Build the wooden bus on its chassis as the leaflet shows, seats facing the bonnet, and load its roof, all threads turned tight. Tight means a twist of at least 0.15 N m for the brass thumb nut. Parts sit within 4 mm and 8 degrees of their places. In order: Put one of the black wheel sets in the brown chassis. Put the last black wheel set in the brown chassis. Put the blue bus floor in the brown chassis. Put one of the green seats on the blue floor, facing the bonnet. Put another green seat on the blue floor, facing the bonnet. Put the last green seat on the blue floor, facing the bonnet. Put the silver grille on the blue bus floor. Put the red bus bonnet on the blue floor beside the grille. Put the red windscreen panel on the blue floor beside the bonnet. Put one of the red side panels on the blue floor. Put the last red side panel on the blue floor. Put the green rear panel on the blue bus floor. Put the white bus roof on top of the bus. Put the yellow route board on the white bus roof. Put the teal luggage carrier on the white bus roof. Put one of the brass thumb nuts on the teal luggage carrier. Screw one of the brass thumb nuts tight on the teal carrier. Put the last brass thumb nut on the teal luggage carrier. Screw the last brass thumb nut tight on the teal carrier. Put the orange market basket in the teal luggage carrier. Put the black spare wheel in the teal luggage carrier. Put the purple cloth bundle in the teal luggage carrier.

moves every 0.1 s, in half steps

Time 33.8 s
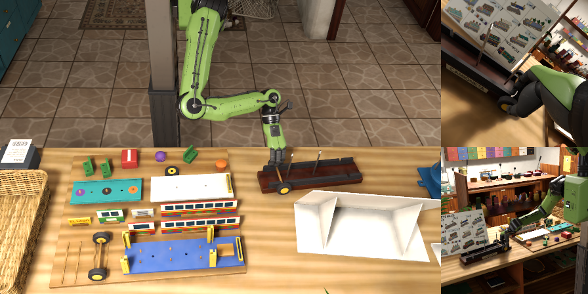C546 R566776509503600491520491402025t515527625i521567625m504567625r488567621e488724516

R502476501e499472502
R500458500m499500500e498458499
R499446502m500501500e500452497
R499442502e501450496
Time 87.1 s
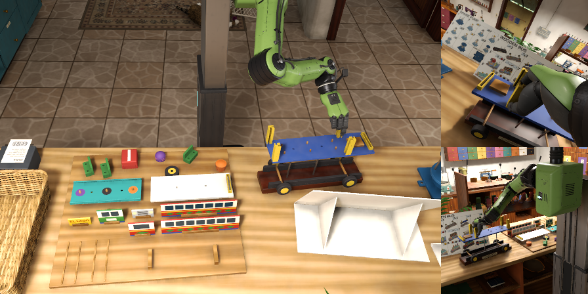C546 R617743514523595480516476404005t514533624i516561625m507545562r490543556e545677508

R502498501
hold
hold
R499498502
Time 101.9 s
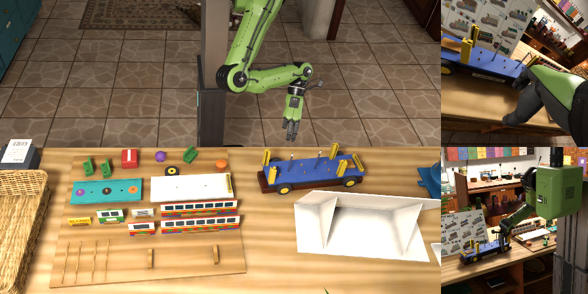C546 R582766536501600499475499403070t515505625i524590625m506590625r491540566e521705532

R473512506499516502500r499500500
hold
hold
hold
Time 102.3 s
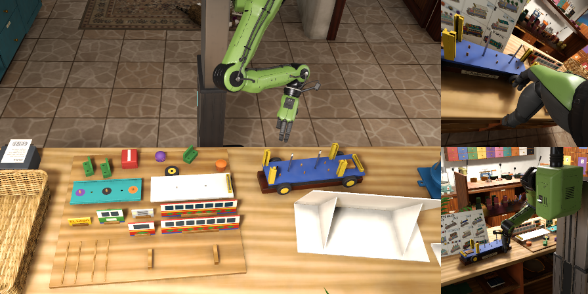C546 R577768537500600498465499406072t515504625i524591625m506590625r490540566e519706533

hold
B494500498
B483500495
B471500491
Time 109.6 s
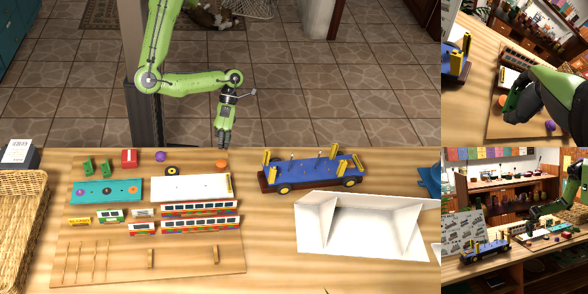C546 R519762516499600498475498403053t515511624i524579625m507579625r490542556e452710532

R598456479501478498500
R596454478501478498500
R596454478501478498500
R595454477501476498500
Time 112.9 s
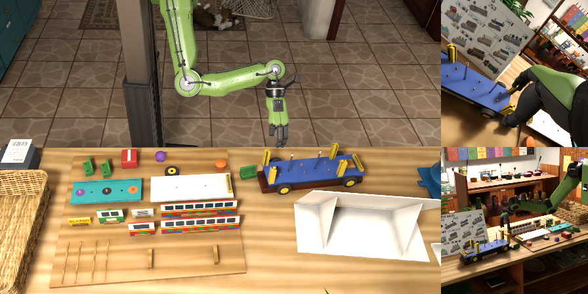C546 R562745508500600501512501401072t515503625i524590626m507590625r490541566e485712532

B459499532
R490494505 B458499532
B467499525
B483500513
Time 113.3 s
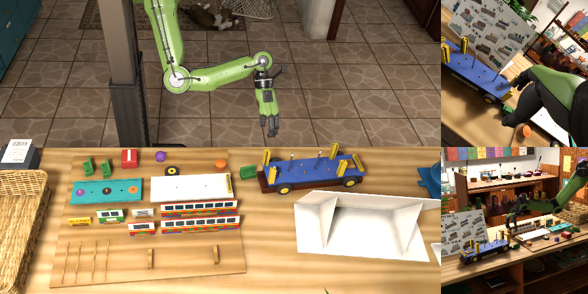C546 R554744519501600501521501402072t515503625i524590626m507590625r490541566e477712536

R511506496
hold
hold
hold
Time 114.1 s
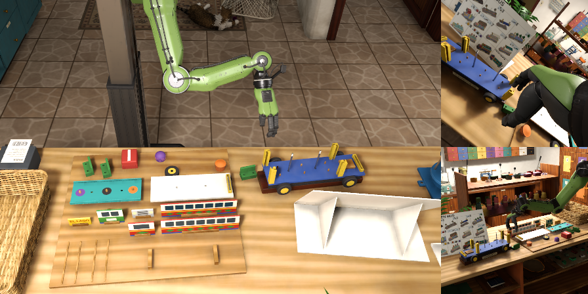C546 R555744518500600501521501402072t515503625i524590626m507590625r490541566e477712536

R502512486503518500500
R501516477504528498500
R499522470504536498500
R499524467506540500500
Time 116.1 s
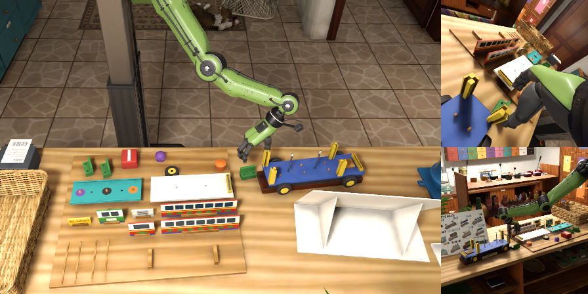C546 R544764501496600501408497461073t513502624i524590626m507590625r490541566e504701541

R485504502496522507500t502502500
R492502501499512504500
Rt503503500
R498500496500502500500t504503500
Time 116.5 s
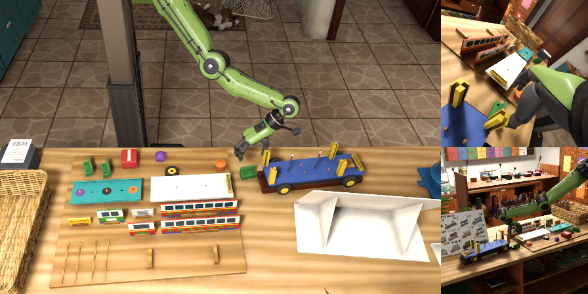C546 R542765502493600500405493471073t513502624i524590626m507590625r490541566e507700542

hold
Rt505502501
hold
R498510496e501510498
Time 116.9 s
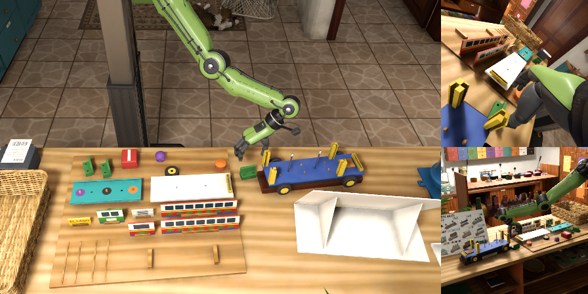C546 R542765502493600499404493472072t513503624i524590626m507590625r490541566e507700542

R498528496e501526498
R501542496t505502500e503538500
R502548494t505502500e503542500
R502544494t505501500e501542498
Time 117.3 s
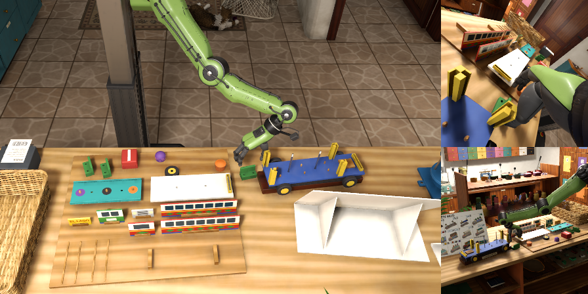C546 R542773502494600499404494471070t515505624i524590626m507590625r490541566e507707542

R498538493e501530498
hold
Rt504499501
hold
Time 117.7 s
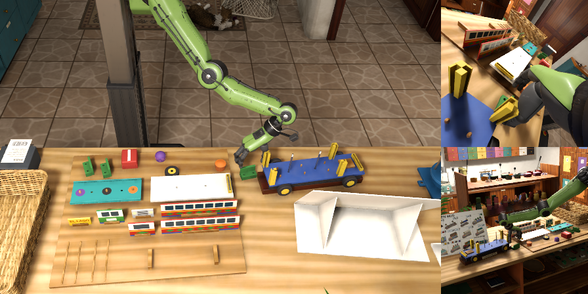C546 R543774502496600497404496471070t515505625i524590626m507590625r490541566e506711542

R491518492
Rt505499500
R488516492
R488504492e503484500
R488486492t505499500e503466500
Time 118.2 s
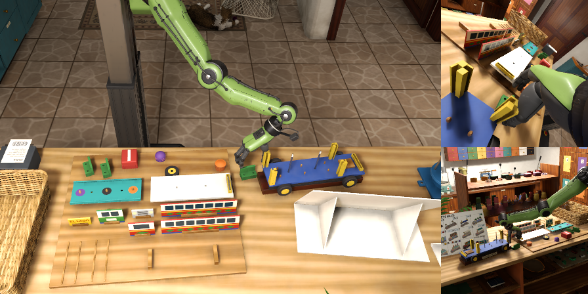C546 R543774502497600497404496471071t516504625i524590626m507590625r490541566e506711542

R490468494e504452498
R491454498t502499499e504450498
R492450501e504452498
R494462500t501499500e506456500
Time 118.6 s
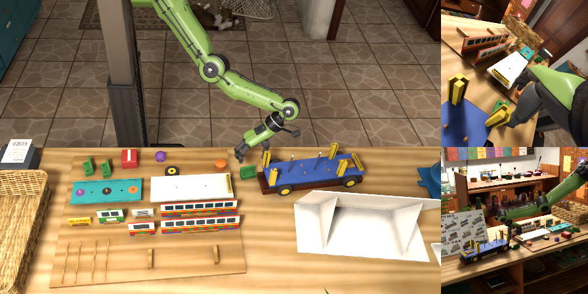C546 R542766502493600499404493471072t517503624i524590626m507590625r490541566e506702542

R498484499e504474501
Rt499500500
hold
hold
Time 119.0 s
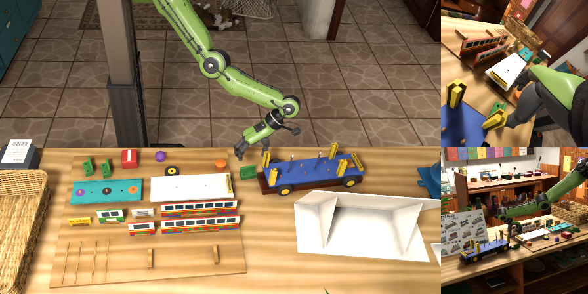C546 R542764501493600500404493472072t516503624i524590626m507590625r490541566e507699542

hold
R500492500503502503500
R501484496507506504500t500506500i500496500m500496500
R504472493512508505500t499514500i500489500m500488500
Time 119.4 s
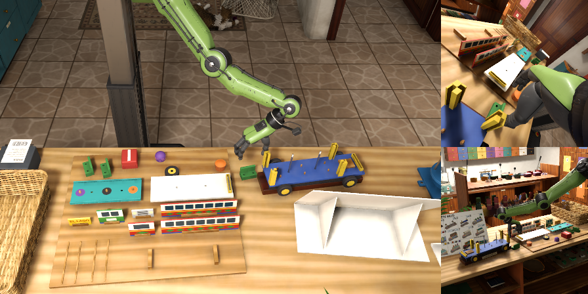C546 R542763502492600501404492472072t516503624i524590626m507590625r490541566e509696541

R505460488514508505500t500514500i500489500m500488500
R508450467511500499500t501512500i500488500m500488500
R514444448505488491500t501510500i500488500m500488500
R519454448499474486500t500509500i500487500m500488500
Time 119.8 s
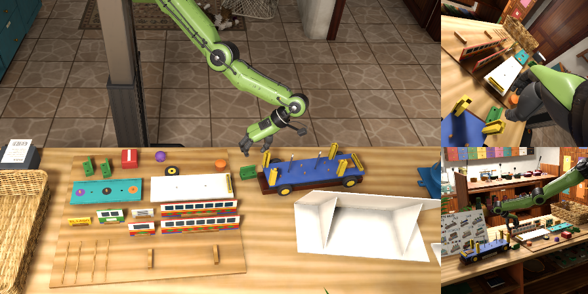C546 R544753495492599509404495472040t515519624i524574626m507574625r490541566e512688537

R524468460495460485500t500509501i500494500m500495500
R520484483492450488500t500498500
R514494502492444491500t501503499i499496499m500496499r500500499
R507500517494442495500t500503500i500498500m500497500r500499500
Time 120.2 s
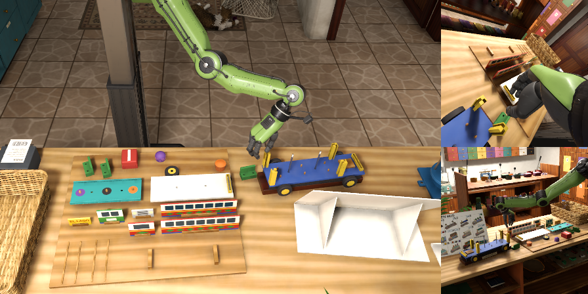C546 R548748490498600504416501446029t515524625i524568626m507568625r490541566e502696534

R503500521494442498500t500507499i500497499m500498499
R497500524496444499500t500510498i500496499m500497499r500500498
R495500527496444502500t500500501i500501500m500501500r501500500
R492500530496444502500t500497501i500502501m500501501
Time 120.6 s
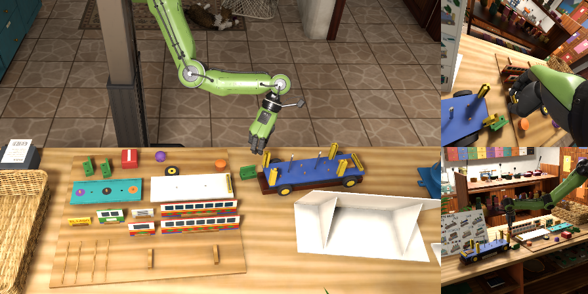C546 R548748495499600499450499413016t515533623i524563625m507564624r490540564e488704532

R491498532495442503500r500500502
R486498531493442502500
R485498529492444503500
R482496527490446505500
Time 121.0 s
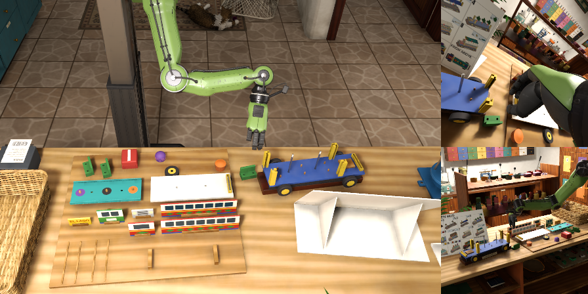C546 R545748500498600494486494401023t515528624i524566626m507566625r490540566e473707529

R480494525489446504500
R483494522492456503500
R488496516495468503500
R495498509496484502500
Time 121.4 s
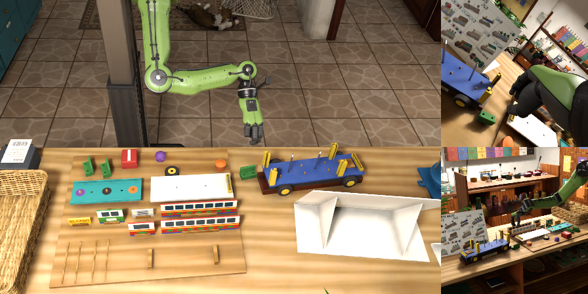C546 R541746505499599485523486404023t515528624i524566626m507566625r490540566e462704525

hold
R502500501500500500500
hold
hold
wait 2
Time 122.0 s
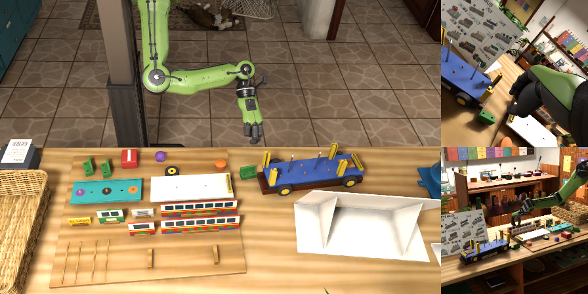C546 R540746505499599485526486404023t515528624i524566626m507566625r490540566e461704524

R500502500
hold
R498500499
hold
hold
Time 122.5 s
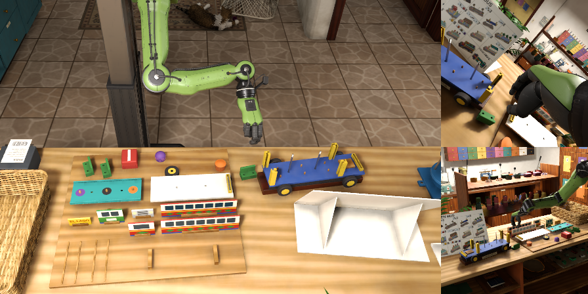C546 R540746505499599485525486404023t515528624i524566626m507566625r490540566e460704524

R504528498506500500500
R508556497508498499500
R507570498511498499500
R504568498510498498500
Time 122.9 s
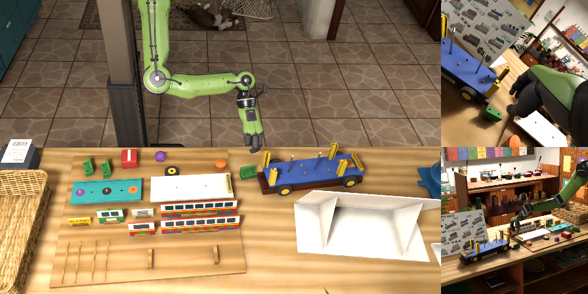C546 R542756504499599490526490404023t515528624i524566626m507566625r490540566e461707527

R502568501510498498500
R500564503508498499500
R500540503506498500500
R499514502
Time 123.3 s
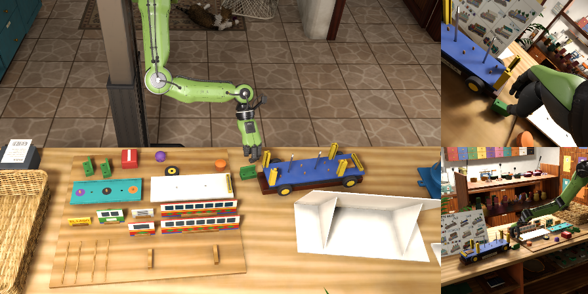C546 R542768505499600496528496404023t515528624i524566626m507566625r490540566e461710531

hold
hold
hold
hold
R502504501
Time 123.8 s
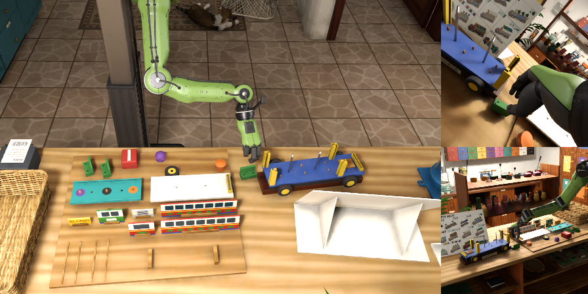C546 R542768505500600496528496404023t515528624i524566626m507566625r490540566e460710531

R502516501e502518501
R500530500e500532500
R500536500e500536500
R500526500e500526500
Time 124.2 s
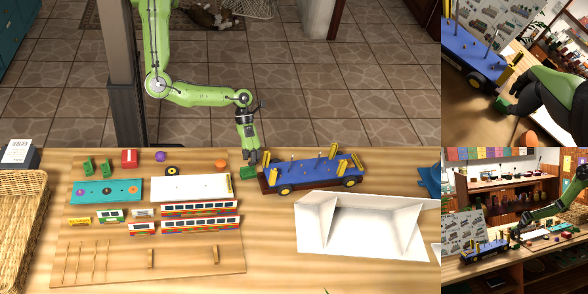C546 R542773505500600496528496404023t515528624i524566626m507566625r490540566e461716531

hold
hold
hold
hold
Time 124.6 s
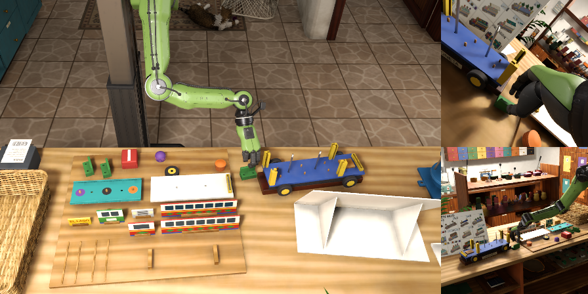C546 R542775505500600496528496404023t515528624i524566626m507566625r490540566e461717531

hold
R500520500503500500500
R503540500506498500500
R503544500506498500500
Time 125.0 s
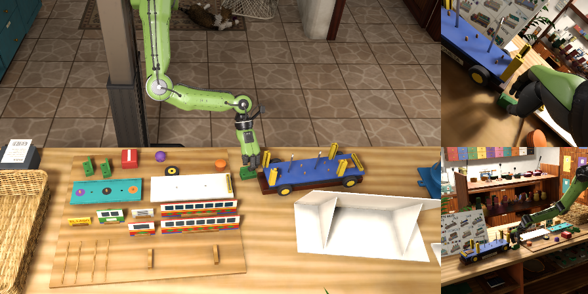C546 R542781505500600499528499404023t515528624i524566626m507566625r490540566e461718533

R500536500506500500500
R500520500503500500500
R500506500
hold
Rt500505500i500495500m500495500
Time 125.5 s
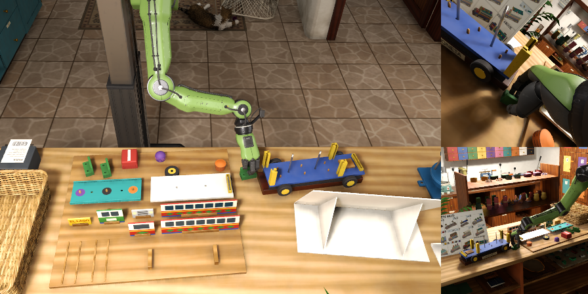C546 R542784505500600500529500404023t515528624i524566626m507566625r490540566e462720535

Rt500506500i500494500
Ri500494500m500494500
Rt500505500i500494500m500494500
Rt500504500i500494500m500494500
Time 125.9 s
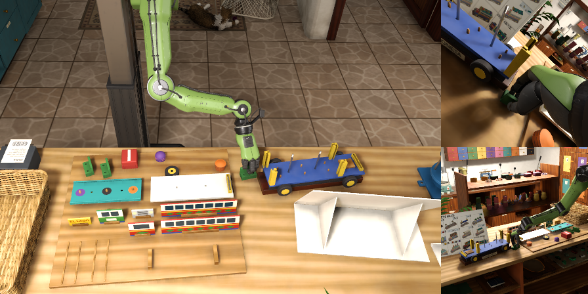C546 R542784505500600500529500404010t515534624i524559626m507559626r490540566e462720535

Rt500505500i500494500m500494500
Rt500501500i500493500m500494500
Rt500506498i499497498m500497498r500500499
Rt501512496i498495497m499496497r500500497
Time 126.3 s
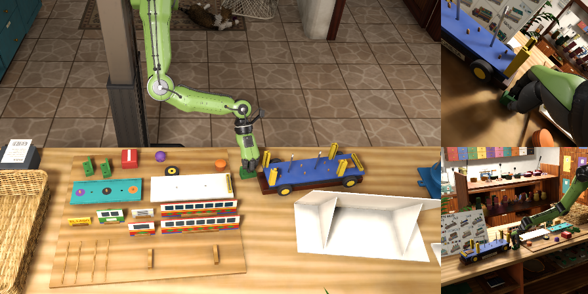C546 R542784505500600500529500404005t515534625i524554626m507554626r490540566e462719534

Rt502518494i498495497m499495496
Rt502516495r500500497
Rt502515495i499492498m499493497r500500497
Ri498492497
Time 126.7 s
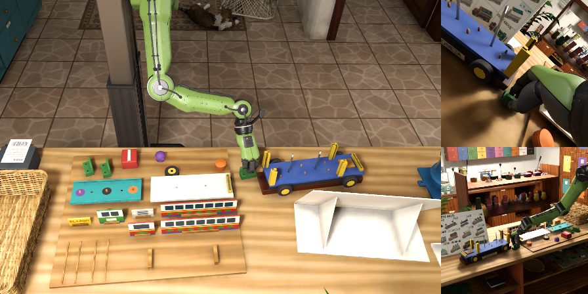C546 R542784505500600500529500404003t515537624i524555626m506555625r490540562e462720535

Ri498491497r500500497
hold
R500498500r500501497
R500492500
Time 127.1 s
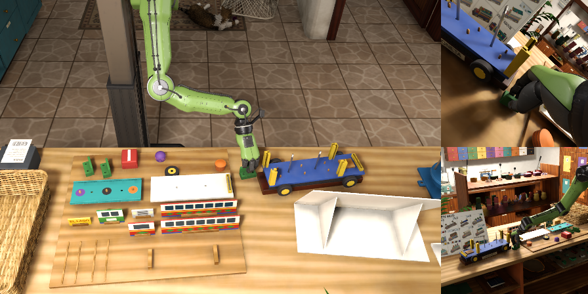C546 R542784505500600500529500404003t515537624i524555626m506555626r490541559e462719534

R500480500497500500500
R500454500494500500500r500501498
R497432497490500499500
R483424483483492498500
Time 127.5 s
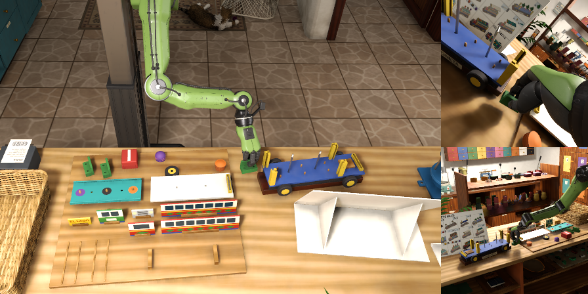C546 R542775505500600496529496404003t515537624i524555626m506555626r490542557e460717531

R469432462477482496500
R465450440476472495500
R469466423477462493500
R479476412480458496500
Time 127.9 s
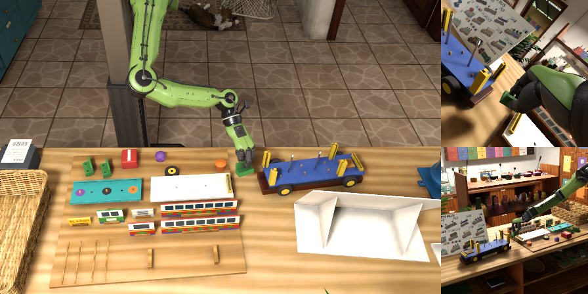C546 R535763490508597478549477416003t515537624i524555626m506555626r490542556e450700516

R490476411484456500500
R509472420490456502500
R527466433493454502500
R541454453495452506500
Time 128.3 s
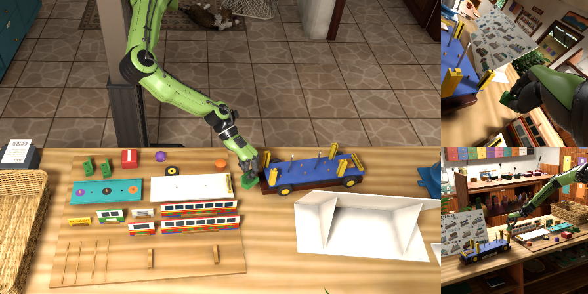C546 R538757473515596475574472439003t515537624i524555626m506555626r490542556e451677504

R553444472493450508500
R559442493492448512500
R556448506492450515500
R543462511500454516500
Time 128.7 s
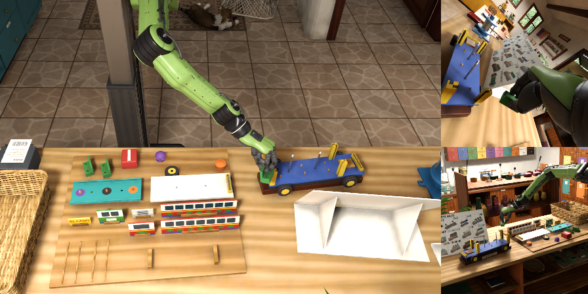C546 R550745472515596476593478472003t515537624i524555626m506555626r490542556e464658500

R528476511510458516500
R511486515521462516500
R497492524527466515500
R485494535528466517500
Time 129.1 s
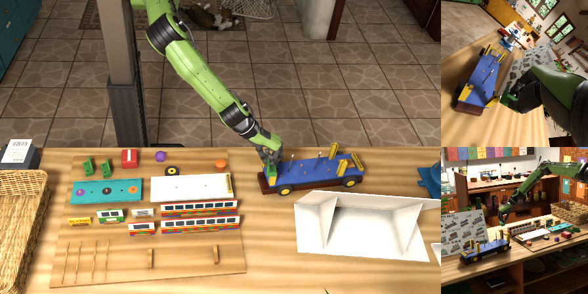C546 R551743477508599494600491496003t515537624i524555626m506555626r490542556e473649501

R477490541530464518500
R471482549534464516500
R465478552536466513500
R467478543533474508500
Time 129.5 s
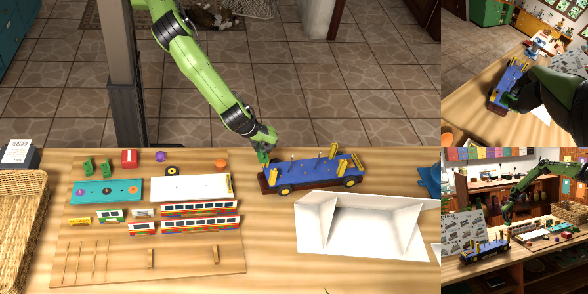C546 R546740486497599515598500518003t515537624i524555626m506555626r490542556e477647502

R472480532524484505500
R484488518514492502500
hold
hold
hold
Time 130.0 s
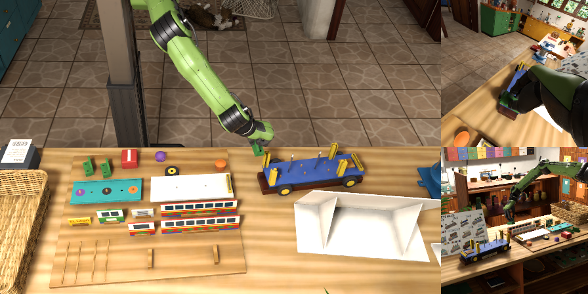C546 R542738491494596526597499526003t515537624i524555626m506555626r490542556e476648502

hold
Rt501514495i498491496m500493496r500501499 B501500501
B506500511
B513500526
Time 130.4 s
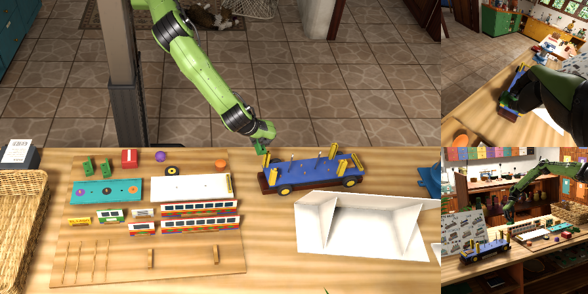C546 R546737493494596526596499528003t514537624i524554625m506555625r490543555e478648502

R507500504 B519501537
R512502505500500503500 B518501535
B511500520
R493498499
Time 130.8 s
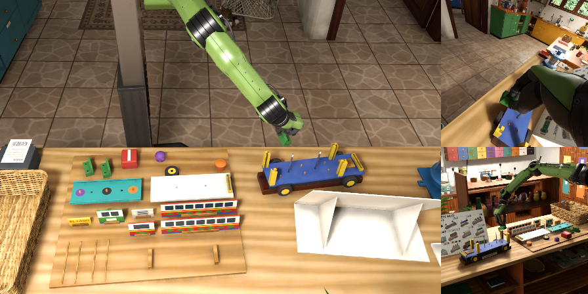C546 R565738504489596525593501536003t514537624i524554625m506555625r490543555e497647507

hold
R486496495
hold
hold
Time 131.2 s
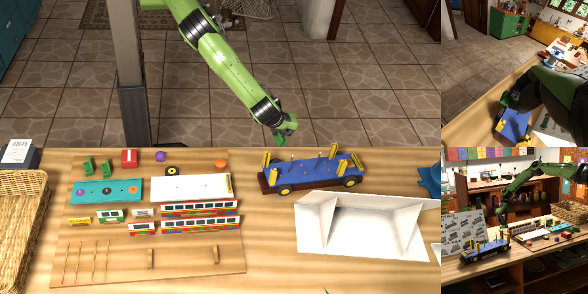C546 R561737503491596526594500535003t514537624i524554625m506555625r490543555e496648507

hold
hold
hold
hold
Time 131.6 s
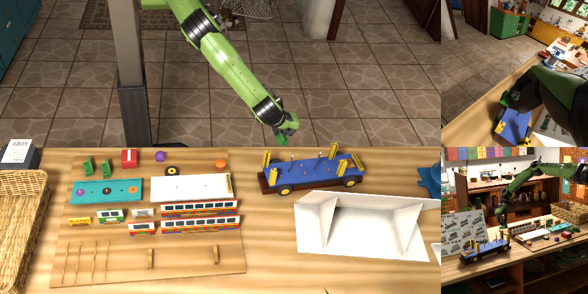C546 R563737503490596526594500535003t514537624i524554625m506555625r490543555e496648507

hold
R505522491490508496500
R506540481480514493500
R501546474475518492500
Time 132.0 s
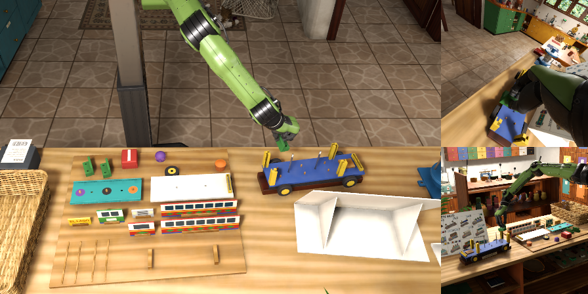C546 R564743500495598517596500529003t514537624i524554625m506555625r490543555e495649507

R498544472474518490500
R497542473473518492500
R496536475476518495500
R498522485484512497500
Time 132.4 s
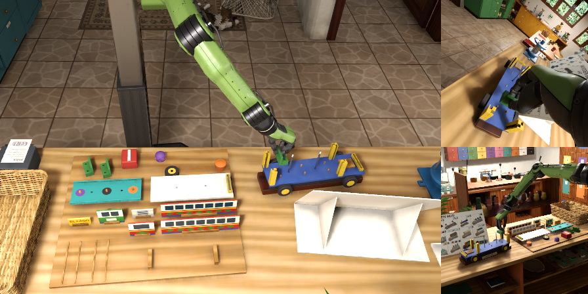C546 R563751494501600500599499517003t514537624i524554625m506555625r490543555e492651506

R500508494493504499500
R500500500
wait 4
R502498501
Rt503515495i498492497m500493497
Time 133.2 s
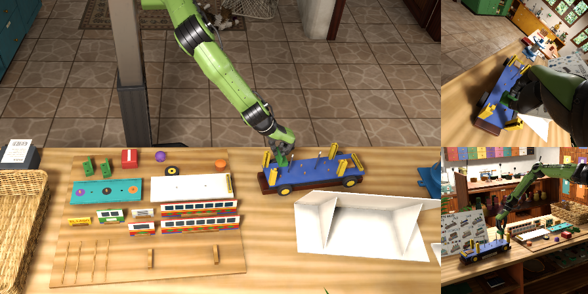C546 R563752494501600498599499516003t514537624i524554625m506555625r490543555e492652506

hold
hold
R499504502
R499518502e498520499
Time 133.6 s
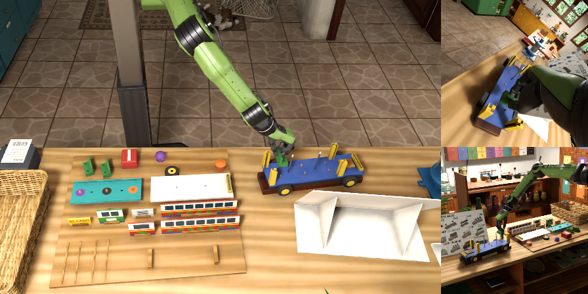C546 R563752494501600498599499516003t515537624i524554626m507555625r490543555e492652506

R500536500e498536499
R503546500e498546499
R503548500e500546500
R502540501e500542500
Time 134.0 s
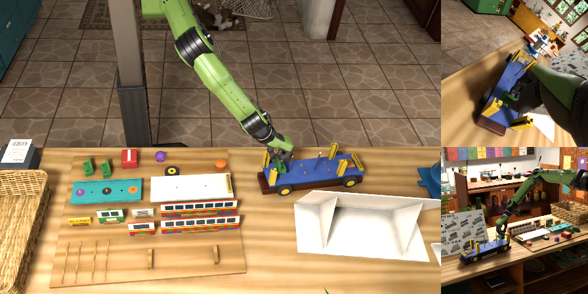C546 R563762494501600498599499516003t515537624i524554626m507555625r490543555e492661505

R500524500e500526500
hold
hold
hold
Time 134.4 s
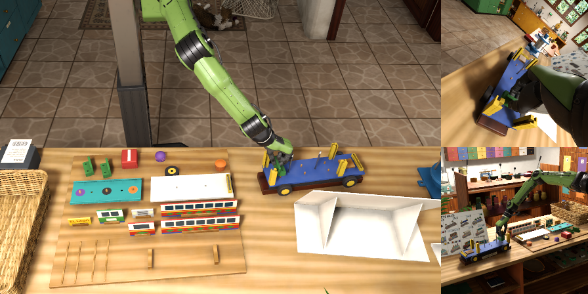C546 R563764494501600498599499516003t515537624i524554626m507555626r490543555e492664506

hold
R499502502498500499500
R497504500498498499500
hold
hold
